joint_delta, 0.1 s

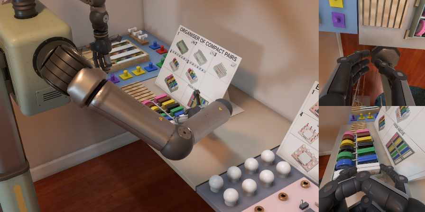R joints 43 41 -55 79 -53 18 117, 578 -85 66, 12 84 -53, 99 -13 2, 51, tips 0 -43 141, 23 -44 48, 0 26 149, -23 -45 45. L joints 116 59 -125 129 -72 2 -113, 405 292 167, 0 0 -100, 1 -100 0, 10, tips 0 15 145, 23 -13 147, 0 -13 147, -23 -13 146. Torso joints 776. Base. Camera -232 -1212 1020, 43 72 -55, 85 -53 -3

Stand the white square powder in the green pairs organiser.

R502497499494497502501485t500508499i500501500m500488497r500500499 L500500500500500500500499t500499500i500500500m500500500r500500500 B500500500
